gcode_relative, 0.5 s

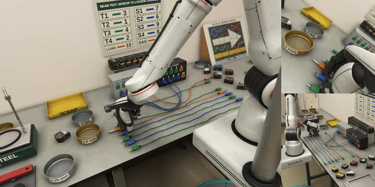R 372 370 22, 0 3 -100, 100 -1 0, 19, tips 21 46 177, 33 87 178, 9 86 178, -14 57 94, -30 55 85. Base. Camera -234 552 539, 80 -34 -49, -44 -90 -9

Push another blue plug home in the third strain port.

G91 G1 X-0.2 Y7.7 Z-3.1 A0.0 B0.0 C0.0 S19.2
